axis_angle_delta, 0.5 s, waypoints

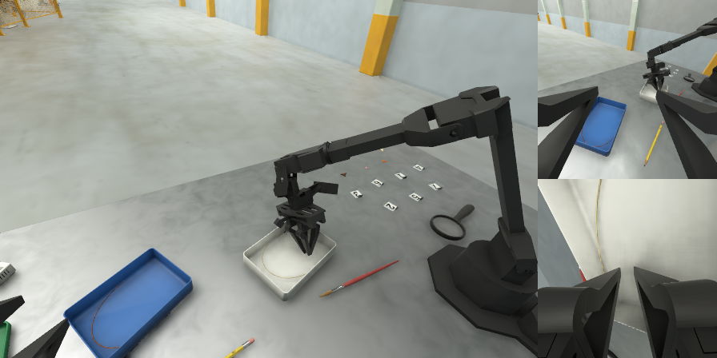R 310 -181 18, -52 -6 -85, 85 -2 -52, 15. L 241 242 232, 61 -77 -20, -77 -63 8, 66. Camera 28 114 511, 68 -42 -60, -50 -87 5

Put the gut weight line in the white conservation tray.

right rotation: -0.49 -0.14 -0.86 12.4; gripper: 1.5
left position: 0.0 0.0 0.0; rotation: 0.75 -0.17 -0.64 0.2
